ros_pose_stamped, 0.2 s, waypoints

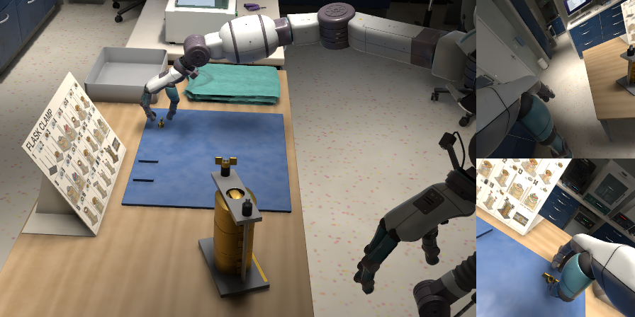R 975 -508 56, 0 1 -100, 100 -2 0, 33, tips 21 31 153, 34 85 154, 9 85 155. L 475 491 322, 1 0 -100, -92 -39 -1, 119, tips 22 14 152, 30 -130 154, 6 -130 154. Base. Camera 792 1243 1019, -4 -84 -54, -100 2 4
right_pose: {position: {x: 0.9752, y: -0.5076, z: 0.0557}, orientation: {x: -0.714, y: -0.700, z: -0.003, w: 0.002}}
right_gripper: {position: 0.0335}
right_thumb: {thumb_x: 0.0214, thumb_y: 0.0311, thumb_z: 0.1529}
right_index: {index_x: 0.0337, index_y: 0.0847, index_z: 0.1543}
right_middle: {middle_x: 0.0089, middle_y: 0.0852, middle_z: 0.1547}
left_pose: {position: {x: 0.4753, y: 0.4912, z: 0.3220}, orientation: {x: -0.833, y: 0.553, z: -0.004, w: 0.002}}
left_gripper: {position: 0.1190}
left_thumb: {thumb_x: 0.0215, thumb_y: 0.0137, thumb_z: 0.1519}
left_index: {index_x: 0.0299, index_y: -0.1296, index_z: 0.1536}
left_middle: {middle_x: 0.0058, middle_y: -0.1301, middle_z: 0.1545}
base: {forward: 0.0000, left: 0.0000, turn_left: 0.000}

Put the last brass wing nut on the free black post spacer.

right_pose: {position: {x: 0.9753, y: -0.5076, z: 0.0377}, orientation: {x: -0.712, y: -0.702, z: -0.004, w: 0.001}}
right_thumb: {thumb_x: 0.0215, thumb_y: 0.0308, thumb_z: 0.1530}
right_middle: {middle_x: 0.0089, middle_y: 0.0852, middle_z: 0.1552}
left_pose: {position: {x: 0.4755, y: 0.4914, z: 0.3219}, orientation: {x: -0.833, y: 0.553, z: -0.004, w: 0.001}}
base: {forward: 0.0001, left: -0.0001, turn_left: 0.000}
